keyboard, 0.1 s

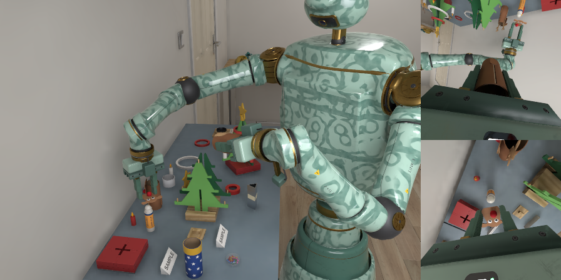R -215 589 965, -1 100 1, 82 0 57, 38. L 32 365 809, -54 30 78, -82 0 -57, 45. Base. Camera 1484, -2 40 92, 100 4 0

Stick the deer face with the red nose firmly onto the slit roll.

R> d8 f3 s5 e1 x4 L> x3
